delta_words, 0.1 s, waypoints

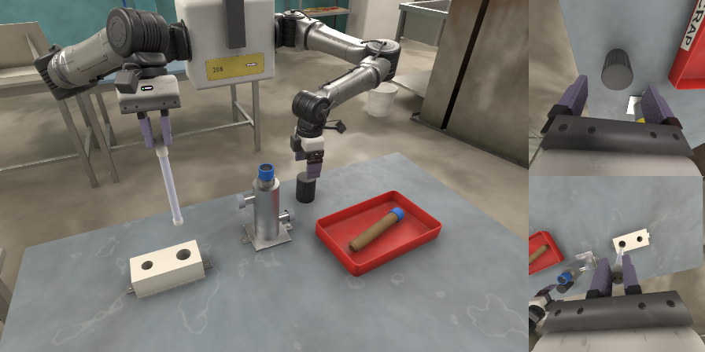R -191 277 502, 9 93 -36, -97 0 -25, 19. L 111 512 766, 0 100 0, 24 0 -97, 84. Camera 632, -1 58 81, 100 2 0

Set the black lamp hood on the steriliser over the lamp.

R right 21 up 9 away 9 cw 1 close 19 L right 1 up 1 tipaway 0 close 1
